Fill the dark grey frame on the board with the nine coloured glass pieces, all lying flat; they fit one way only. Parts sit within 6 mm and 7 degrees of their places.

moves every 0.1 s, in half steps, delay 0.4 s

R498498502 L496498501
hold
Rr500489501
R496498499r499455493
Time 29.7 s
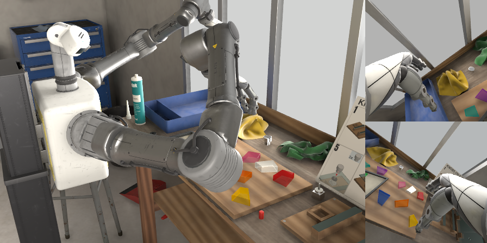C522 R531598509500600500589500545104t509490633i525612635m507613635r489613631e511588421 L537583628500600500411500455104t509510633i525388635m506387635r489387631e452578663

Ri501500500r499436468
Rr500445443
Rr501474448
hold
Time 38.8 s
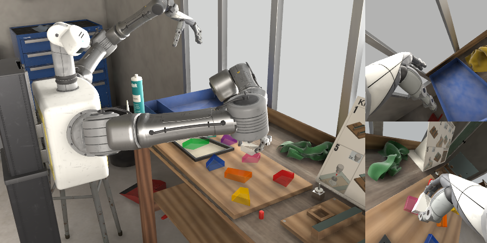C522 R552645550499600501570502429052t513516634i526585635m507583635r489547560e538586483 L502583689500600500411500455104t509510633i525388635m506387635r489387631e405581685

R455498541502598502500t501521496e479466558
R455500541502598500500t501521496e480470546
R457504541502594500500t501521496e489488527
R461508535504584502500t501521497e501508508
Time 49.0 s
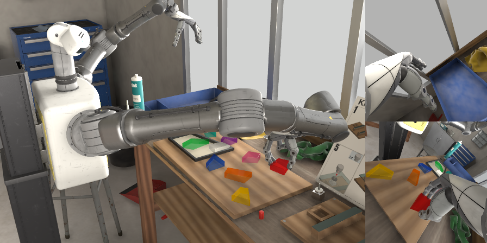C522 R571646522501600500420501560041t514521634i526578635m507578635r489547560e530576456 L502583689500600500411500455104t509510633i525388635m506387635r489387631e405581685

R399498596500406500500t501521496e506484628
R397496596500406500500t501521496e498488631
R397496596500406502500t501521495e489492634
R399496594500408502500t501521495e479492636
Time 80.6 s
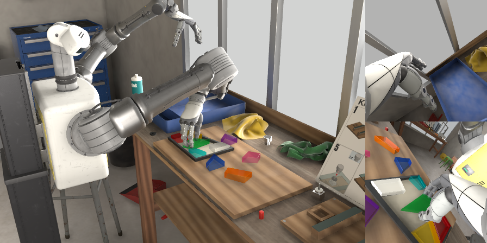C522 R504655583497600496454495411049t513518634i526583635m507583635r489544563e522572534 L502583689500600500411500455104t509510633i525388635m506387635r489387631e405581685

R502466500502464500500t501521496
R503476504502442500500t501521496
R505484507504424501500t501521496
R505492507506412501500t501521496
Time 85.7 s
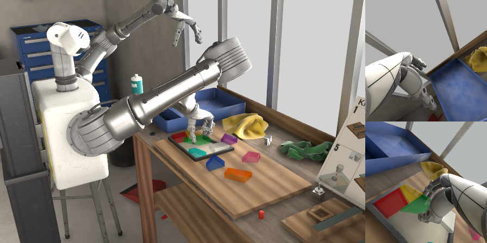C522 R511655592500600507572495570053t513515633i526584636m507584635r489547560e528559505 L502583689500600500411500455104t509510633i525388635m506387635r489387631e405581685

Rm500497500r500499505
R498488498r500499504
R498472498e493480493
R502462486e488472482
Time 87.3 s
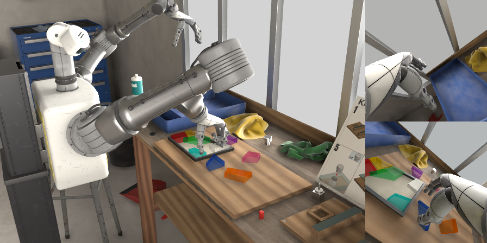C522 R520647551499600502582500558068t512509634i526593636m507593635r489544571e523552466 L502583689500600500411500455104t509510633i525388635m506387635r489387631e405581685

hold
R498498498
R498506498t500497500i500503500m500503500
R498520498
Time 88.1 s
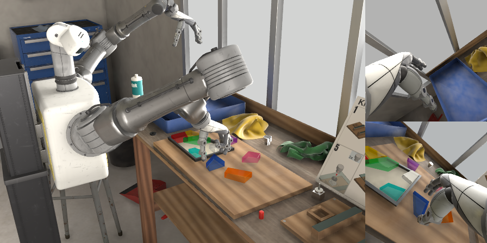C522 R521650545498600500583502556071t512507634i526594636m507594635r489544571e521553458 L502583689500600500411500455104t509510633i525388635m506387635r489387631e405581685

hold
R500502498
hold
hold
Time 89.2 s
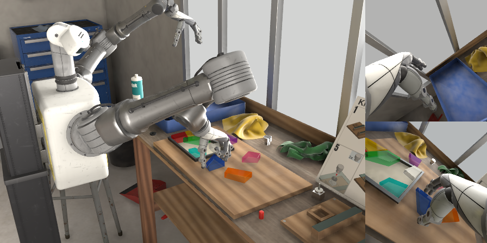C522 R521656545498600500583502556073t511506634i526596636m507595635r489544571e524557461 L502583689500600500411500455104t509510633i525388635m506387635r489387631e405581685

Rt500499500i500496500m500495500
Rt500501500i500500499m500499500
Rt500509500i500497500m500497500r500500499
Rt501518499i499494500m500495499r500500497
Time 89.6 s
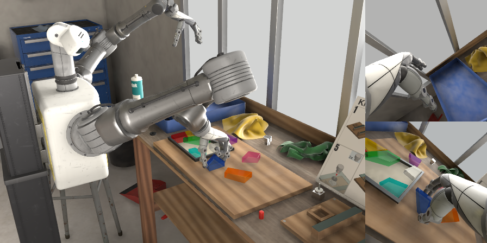C522 R521656545498600500583502556061t512513634i526590636m507589635r489544571e524557461 L502583689500600500411500455104t509510633i525388635m506387635r489387631e405581685

Rt502522497i499491499m500492498
Rt501520497i499490499m500491498r500500497
Rt501521497i499488499m500489498r500500497
Rt501521497r500500497
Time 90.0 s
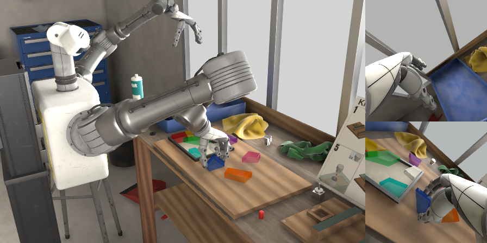C522 R521656545498600500583502556058t512513634i526588635m507587635r489544570e524557461 L502583689500600500411500455104t509510633i525388635m506387635r489387631e405581685

Rt501521497i499489499r500500497
Rt501521497r500501497
Rt501521497r500501497
Rt501521497r500501497
Rt501521497
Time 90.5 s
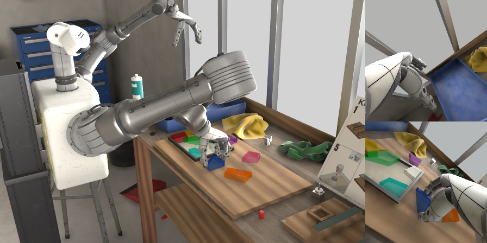C522 R521656545498600500583502556056t513515634i526588636m507587635r489544566e524557461 L502583689500600500411500455104t509510633i525388635m506387635r489387631e405581685

Rt501521497r500501498
Rt501521497
R498494500t501521497r500501499
R498484500t501521497
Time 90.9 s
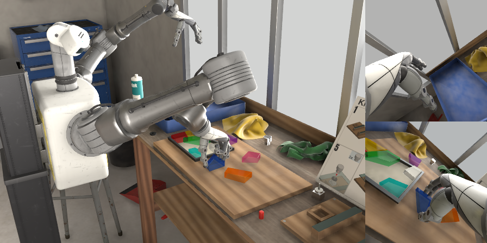C522 R521656545498600500583502556056t513515634i526588635m507586635r489545562e524557461 L502583689500600500411500455104t509510633i525388635m506387635r489387631e405581685

R498472498t501521497
R498462498t501521497
R496458503500506498500t501521497e486476500
R490460513502518498500t501521497e493472527
R480468530504534501500t501521497e506472567
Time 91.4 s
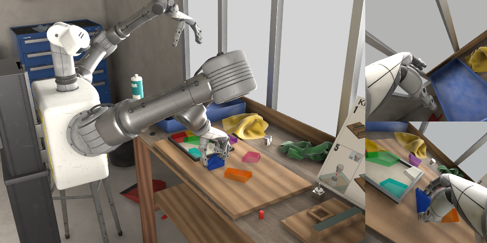C522 R521655545498600500583502556056t513515634i526588635m507586635r489546560e524557461 L502583689500600500411500455104t509510633i525388635m506387635r489387631e405581685

R470478545504552501500t501521497e514472615
R462486560506568501500t501521497e512476657
R457494569508580501500t501521497e503486680
R452496575508588501500t501521497e493498683
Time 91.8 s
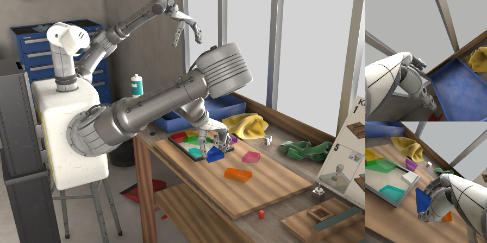C522 R520647546499600501586500551056t513515634i526587635m507586635r489546560e521552461 L502583689500600500411500455104t509510633i525388635m506387635r489387631e405581685

R450498574510590503500t501521497e483510667
R450500574509588505500t501521497e480520643
R452502575511588507500t501521497e480530623
R457506569511582509500t501521497e481536598
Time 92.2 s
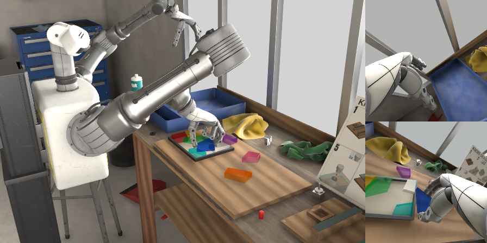C522 R514644557499600506600500507056t513515634i526587635m507586635r489546560e523547489 L502583689500600500411500455104t509510633i525388635m506387635r489387631e405581685

R462510560509570509500t501521497e486536575
R470512545507554507500t501521497e491532553
R480512528505536505500t501521497
R490510513506520503500t501521497
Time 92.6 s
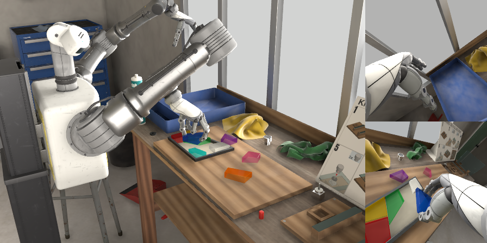C522 R504644574502599512584505446056t513515634i526587635m507586635r489546560e519550520 L502583689500600500411500455104t509510633i525388635m506387635r489387631e405581685

R496504503t501521497m499489498
Rt501521497
Rt501521497
Rt501521497
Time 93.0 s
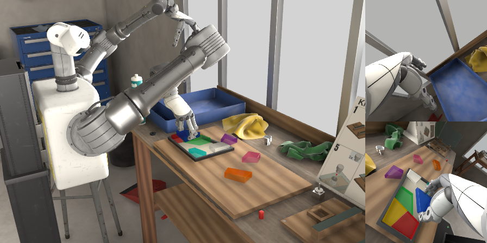C522 R497646584503599516555511417056t513515634i526587635m507586635r489546560e516555532 L502583689500600500411500455104t509510633i525388635m506387635r489387631e405581685

R500500498t501521497
R498506498t501521497
R498510498t501521497
R498510498t501521497
R498508498t501521497
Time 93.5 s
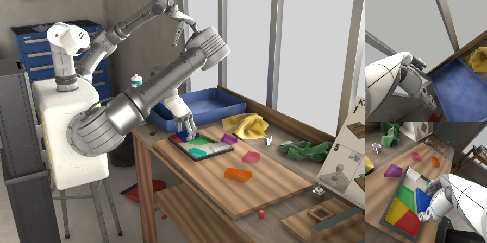C522 R497647585503598517552513415056t513515634i526587635m507586635r489546560e516556533 L502583689500600500411500455104t509510633i525388635m506387635r489387631e405581685

R498510498t500521497
R498510498t500521497i500490499
R500510498t500521497
R500508498t500521497
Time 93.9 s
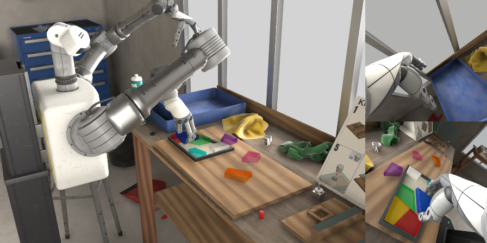C522 R497649585503598517552513416056t513515634i526587635m507586635r489546560e516558533 L502583689500600500411500455104t509510633i525388635m506387635r489387631e405581685

R498510498t500521497
R498508498t500521497
Rt500521497
Rt500521497
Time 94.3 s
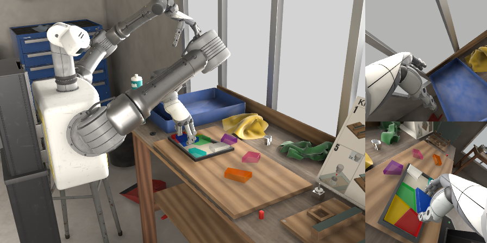C522 R497652585503598517552513416056t513515634i526587635m507586635r489546560e517559534 L502583689500600500411500455104t509510633i525388635m506387635r489387631e405581685

Rt500521497
Rt500521497
Rt500512499i499494500m500494499
Rt500501500i500499500m500499500
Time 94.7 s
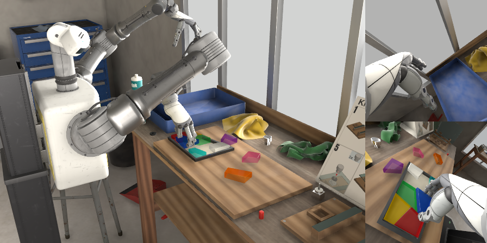C522 R497654585503598517552513416056t513515634i526587636m507586635r489546560e517560535 L502583689500600500411500455104t509510633i525388635m506387635r489387631e405581685

Rt500499500i500501500m500501500
hold
Rt500499500i500501500m500501500
Ri500501500m500501500
Rt499496500i500505500m500505500r500498505
Ri500504500r500497507
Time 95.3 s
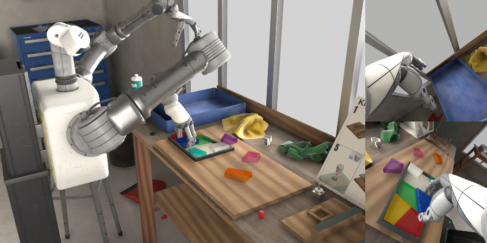C522 R497654585503598517552513416058t512513634i526588636m507587636r489546560e517560535 L502583689500600500411500455104t509510633i525388635m506387635r489387631e405581685

Rr500497507
Ri499500500r500499506
R499492496r500500504
R499476496
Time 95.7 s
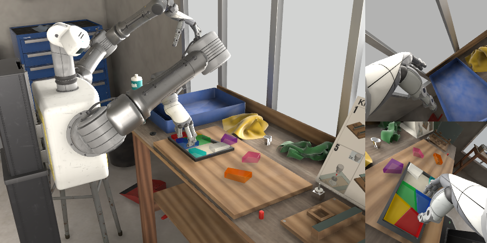C522 R497653585503598517552513416061t512512634i526590636m507589636r489546561e517560535 L502583689500600500411500455104t509510633i525388635m506387635r489387631e405581685

R508466499500498500500r500500502
R524466501498494500500r500500501
R548474504494488499500
R576482508492482499500
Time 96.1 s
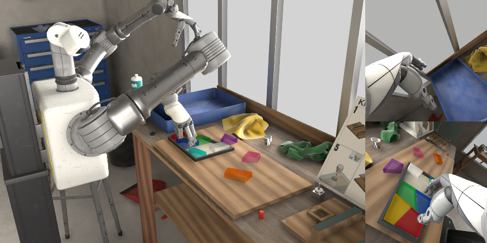C522 R497653585503598517552513416067t512509634i526593636m507593636r489543570e517560535 L502583689500600500411500455104t509510633i525388635m506387635r489387631e405581685

R601490511488476500500
R620498511486472500500e516512484
R622504511488472500500e516516488
R610508510490474501500e513520494
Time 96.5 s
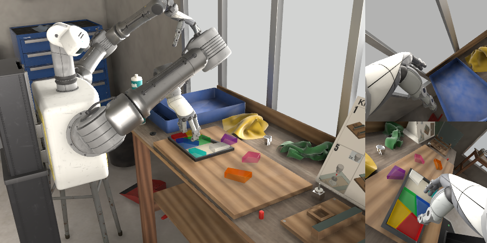C522 R502647586503599515556511418067t512509634i525593636m507593636r489543571e517557531 L502583689500600500411500455104t509510633i525388635m506387635r489387631e405581685

R586510507492480501500
R556510503494486499500
R532508500498492498500
R512504500
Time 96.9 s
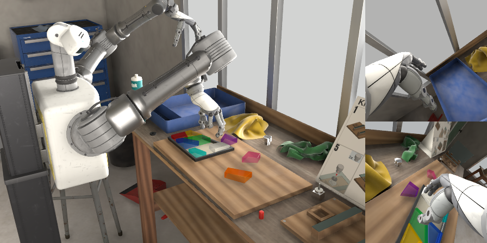C522 R525646588499600506570505429067t512509634i525593636m507593636r489543571e521559527 L502583689500600500411500455104t509510633i525388635m506387635r489387631e405581685

hold
hold
hold
R500512498
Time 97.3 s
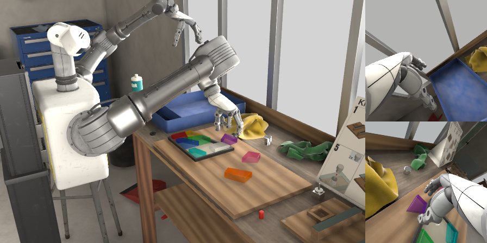C522 R538649589497600501577502436067t512509634i525593636m507593636r489543571e522562527 L502583689500600500411500455104t509510633i525388635m506387635r489387631e405581685

R500526498
R498530498
R498524498
R498518498
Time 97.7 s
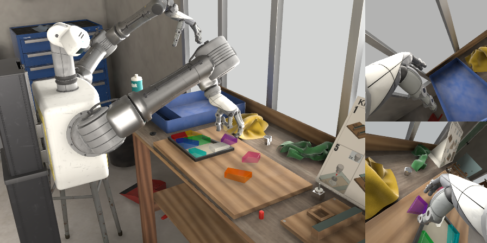C522 R538649589498600501577502437067t512509634i525593636m507593636r489543571e522562527 L502583689500600500411500455104t509510633i525388635m506387635r489387631e405581685

R498512498
hold
hold
hold
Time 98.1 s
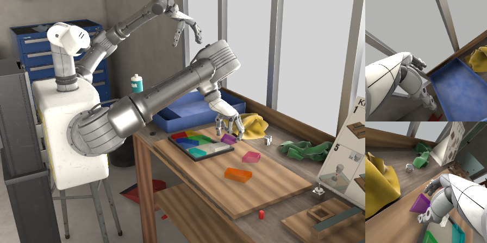C522 R539654590498600501577502437067t512509634i525593636m507593636r489543571e523565528 L502583689500600500411500455104t509510633i525388635m506387635r489387631e405581685

Rt500502500i500497500m500496500
Rt501504500i500496500m500495500
Ri500496500m500495500
Rt501504500i500496500m500495500
Rt501504500i500495500m500495500
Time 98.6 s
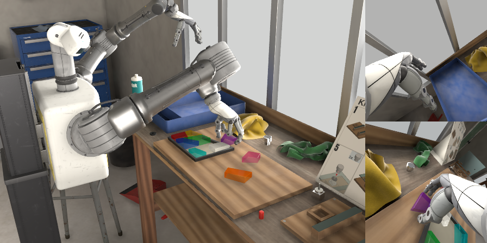C522 R538656590498600501577502437067t512509634i525593636m507593636r489543571e523567528 L502583689500600500411500455104t509510633i525388635m506387635r489387631e405581685

Ri500495500m500494500
Rt501504500i500495500m500494500
Rt501504500i500499500m500494500
Rt501504500m500494500
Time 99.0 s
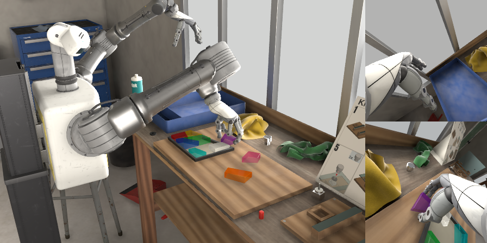C522 R538656590498600501577502437057t512514634i525587636m507586636r489543571e523566528 L502583689500600500411500455104t509510633i525388635m506387635r489387631e405581685

Rt500499500m500494500
Rt500506499i500495499m500496498r500500499
Rt501515498i500492499m500494498r500500497
Rt502523496i499489499m500492497
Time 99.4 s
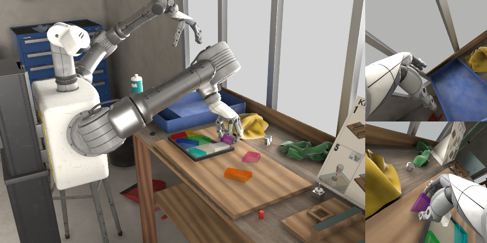C522 R538656590498600501577502437048t513517634i525584636m507579636r489543571e523566528 L502583689500600500411500455104t509510633i525388635m506387635r489387631e405581685

Rt501521496i499491499r500500497
Rt502521496i499489498m499489497r500500497
Rt501521496i499488498r500500497
Rt501521496r500500497
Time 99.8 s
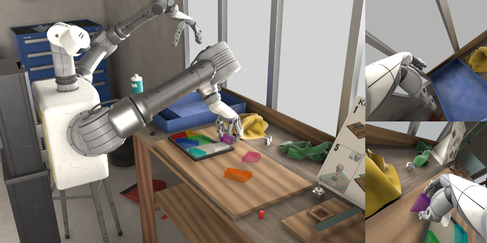C522 R538656590498600501577502437045t513518634i526582635m507578635r489543569e523567528 L502583689500600500411500455104t509510633i525388635m506387635r489387631e405581685

Rt501521496i499489498r500501497
Rt501521496r500501497
R500492498t501521496r500501497
R500484498t501521496r500501498
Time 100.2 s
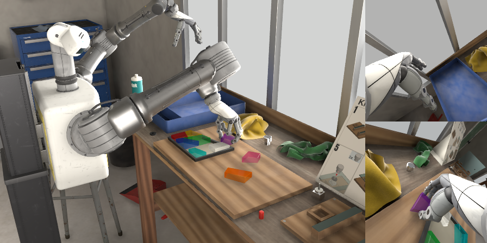C522 R538656590498600501577502437044t513519634i525581635m506577635r489543566e523566528 L502583689500600500411500455104t509510633i525388635m506387635r489387631e405581685

R498472498t501521496m500490497r500501498
R499462496t501521496r500501499
R497458496500506500500t501521496r500502499
R493460495500516500500t501521496
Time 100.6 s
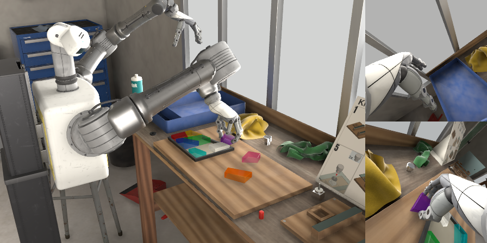C522 R539655590498600501577502437044t513519634i525581635m506577636r489544562e523566528 L502583689500600500411500455104t509510633i525388635m506387635r489387631e405581685

R489468495500534500500t501521496
R483476492498554500500t501521496
R477486489498572500500t501521496
R471494488498582500500t501521496e490516533
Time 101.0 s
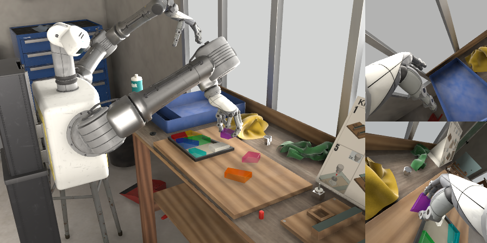C522 R538648589498600501575502434044t513519634i525581635m507577636r489546560e523563527 L502583689500600500411500455104t509510633i525388635m506387635r489387631e405581685

R470498486500590500500t501521496e493514527
R470496486500592500500t501521496e502522514
R470498486500592502500t501521496e514532498
R472500484500592502500t501521496e522534485
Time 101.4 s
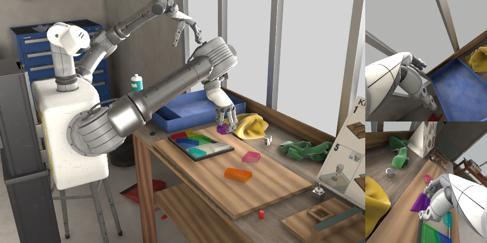C522 R534644588499600501542502409044t513519634i525581635m507577636r489547560e521564530 L502583689500600500411500455104t509510633i525388635m506387635r489387631e405581685

R472502484500592502500t501521496e526528471
R470504484502592502500t501521496e529524459
R471508486502586502500t501521496e528518453
R475512487502576502500t501521496
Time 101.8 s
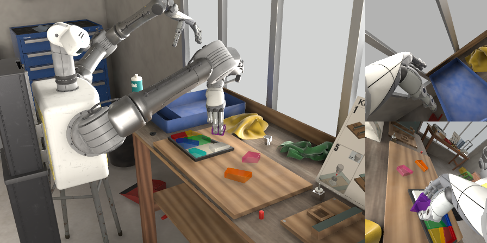C522 R528644586500600501478501402044t513519634i525581635m507577636r489547560e521567532 L502583689500600500411500455104t509510633i525388635m506387635r489387631e405581685

R481516490502558502500t501521496
R487520492502538502500t501521496
R493516495502522502500t501521496
R497508496t501521496
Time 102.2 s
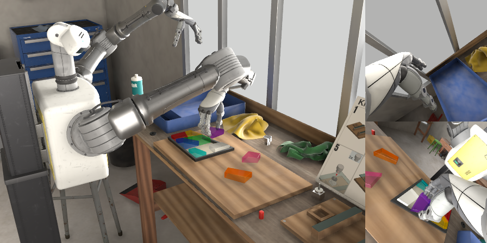C522 R523645583501600501425502434044t513519634i525581635m507577636r489547560e527570524 L502583689500600500411500455104t509510633i525388635m506387635r489387631e405581685

Rt501521496
Rt501521496
Rt501521496
R498500498t501521496
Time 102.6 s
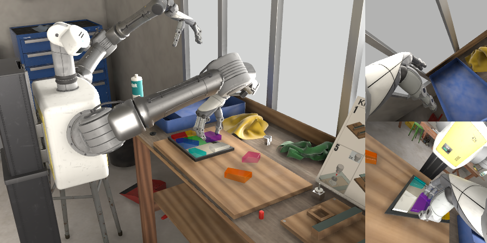C522 R520649582501600501411501455044t513519634i525581635m507577636r489547560e530572518 L502583689500600500411500455104t509510633i525388635m506387635r489387631e405581685

R499506496t500521496
R501510496t500521496
R500510498500502498500t500521496
R498510498t500521496
R498510498500500500500t500521496
R499510496t500521496
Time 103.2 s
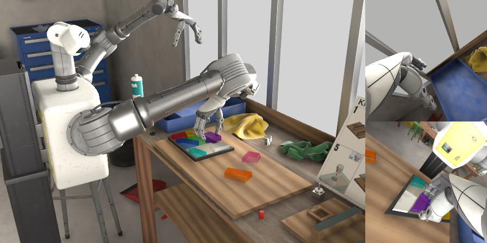C522 R520650582501600502411501455044t513519634i525581635m507577636r489547560e530573517 L502583689500600500411500455104t509510633i525388635m506387635r489387631e405581685

R498510498t500521496
R498510498t500521496
R500508498t500521496
R500506498t500521496
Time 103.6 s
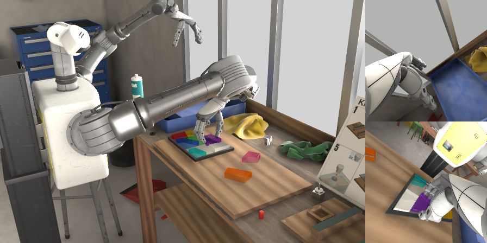C522 R520652582501600501410502455044t513519634i525581635m507577636r489547560e531574518 L502583689500600500411500455104t509510633i525388635m506387635r489387631e405581685

R498504498t500521496
Rt500521496
R499500496t500521496
Rt500521496
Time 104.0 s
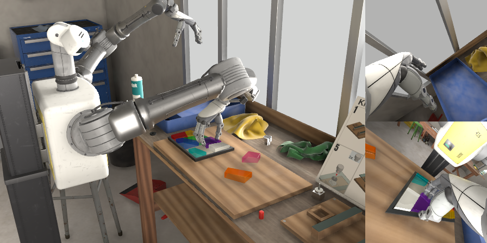C522 R520655582501600501411501455044t513519634i525581635m507577636r489547560e531576518 L502583689500600500411500455104t509510633i525388635m506387635r489387631e405581685

Rt500515497i500493499m500493498
Rt500504500i500498500m500498500
Rt500499500i500501500m500501500
hold
Rt500499500i500501500m500501500
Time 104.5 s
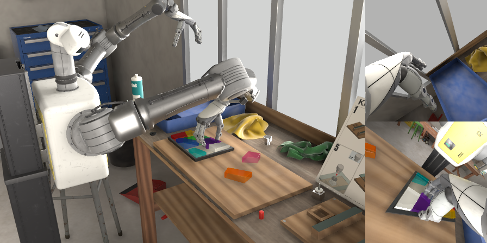C522 R520655582501600502411502455044t513519634i525581635m507577636r489547560e531576518 L502583689500600500411500455104t509510633i525388635m506387635r489387631e405581685

Rt500499500i500501500
Rt499496500i500503500m500503500
Rt499492500i500507500m500509499r500498504
Rt498490500i500508500m500512499r500499505
Rt499494500i500505500m500508500r500499506
